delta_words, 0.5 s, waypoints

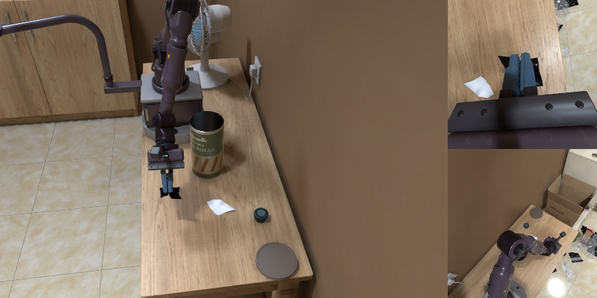R -139 801 733, 7 72 -69, -99 0 -11, 2. Camera 941, 1 67 74, 100 -2 0

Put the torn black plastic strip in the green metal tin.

R right 1 up 120 away 3 tipaway 1 cw 4 open 3
